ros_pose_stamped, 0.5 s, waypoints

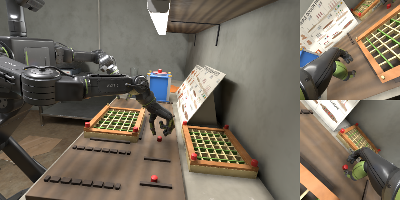R 668 -110 898, 0 0 -100, 97 26 0, 30, tips 15 24 124, 24 69 126, 6 69 125, -10 40 66, -22 39 59. L 444 211 935, 0 0 -100, -100 -1 0, 33, tips 15 -23 124, 24 -71 126, 6 -71 126, -10 -40 66, -21 -39 59. Base. Camera 658 -793 1232, -6 96 -28, 99 8 7
right_pose: {position: {x: 0.6684, y: -0.1099, z: 0.8977}, orientation: {x: 0.610, y: 0.793, z: -0.001, w: 0.001}}
right_gripper: {position: 0.0302}
right_thumb: {thumb_x: 0.0150, thumb_y: 0.0242, thumb_z: 0.1244}
right_index: {index_x: 0.0238, index_y: 0.0693, index_z: 0.1255}
right_middle: {middle_x: 0.0060, middle_y: 0.0695, middle_z: 0.1252}
right_ring: {ring_x: -0.0102, ring_y: 0.0404, ring_z: 0.0656}
right_little: {little_x: -0.0216, little_y: 0.0387, little_z: 0.0595}
left_pose: {position: {x: 0.4437, y: 0.2112, z: 0.9346}, orientation: {x: -0.710, y: 0.704, z: 0.002, w: 0.001}}
left_gripper: {position: 0.0329}
left_thumb: {thumb_x: 0.0155, thumb_y: -0.0229, thumb_z: 0.1245}
left_index: {index_x: 0.0239, index_y: -0.0708, index_z: 0.1258}
left_middle: {middle_x: 0.0058, middle_y: -0.0709, middle_z: 0.1256}
left_ring: {ring_x: -0.0098, ring_y: -0.0400, ring_z: 0.0655}
left_little: {little_x: -0.0212, little_y: -0.0387, little_z: 0.0595}
base: {forward: 0.0000, left: 0.0000, turn_left: 0.000}

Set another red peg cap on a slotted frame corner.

right_pose: {position: {x: 0.6677, y: -0.1099, z: 0.8770}, orientation: {x: 0.606, y: 0.795, z: -0.001, w: 0.001}}
right_gripper: {position: 0.0192}
right_thumb: {thumb_x: 0.0150, thumb_y: 0.0292, thumb_z: 0.1244}
right_index: {index_x: 0.0238, index_y: 0.0633, index_z: 0.1255}
right_middle: {middle_x: 0.0060, middle_y: 0.0645, middle_z: 0.1252}
right_ring: {ring_x: -0.0103, ring_y: 0.0408, ring_z: 0.0654}
right_little: {little_x: -0.0209, little_y: 0.0388, little_z: 0.0590}
left_pose: {position: {x: 0.4437, y: 0.2111, z: 0.9345}, orientation: {x: -0.710, y: 0.704, z: 0.002, w: 0.001}}
left_gripper: {position: 0.0332}
left_thumb: {thumb_x: 0.0154, thumb_y: -0.0231, thumb_z: 0.1245}
left_index: {index_x: 0.0239, index_y: -0.0707, index_z: 0.1258}
left_middle: {middle_x: 0.0058, middle_y: -0.0707, middle_z: 0.1256}
left_ring: {ring_x: -0.0098, ring_y: -0.0400, ring_z: 0.0652}
left_little: {little_x: -0.0210, little_y: -0.0387, little_z: 0.0596}
